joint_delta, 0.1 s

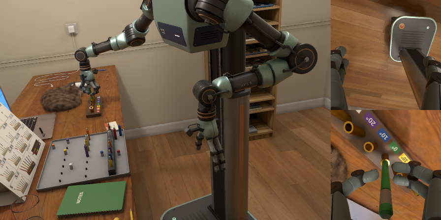R joints 5 55 59 57 -78 -154, 380 -651 837, -1 1 -100, -62 79 1, 20, tips 0 -19 130, 12 18 131, -12 18 131. L joints -57 14 141 8 -83 101, 130 259 841, 0 0 -100, 0 -100 0, 126, tips 0 75 145, 12 -74 147, -12 -74 147. Torso joints 788. Base. Camera 567 1073 1429, -31 -86 -40, -92 38 -9

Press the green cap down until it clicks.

R504482481483522491501i500501500m500501500 B500500500
